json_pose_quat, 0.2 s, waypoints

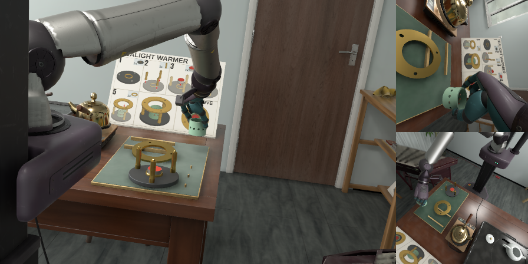R 779 -168 899, 42 -32 -85, 60 80 0, 33, tips 15 13 124, 15 79 126, 6 45 63, -10 43 56, -22 42 50. Camera -585 -377 1271, 95 14 -28, 18 -98 11
{"arm": {"position": [0.779, -0.168, 0.899], "rotation": [0.259, 0.301, 0.914, -0.088], "gripper": 0.033, "thumb": [0.015, 0.013, 0.124], "index": [0.015, 0.079, 0.126], "middle": [0.006, 0.045, 0.063], "ring": [-0.010, 0.043, 0.056], "little": [-0.022, 0.042, 0.050]}}

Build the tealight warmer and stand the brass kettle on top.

{"arm": {"position": [0.712, -0.153, 0.912], "rotation": [0.265, 0.216, 0.937, -0.063], "gripper": 0.018, "thumb": [0.015, 0.026, 0.123], "index": [0.016, 0.066, 0.124], "ring": [-0.011, 0.043, 0.055], "little": [-0.021, 0.042, 0.050]}}
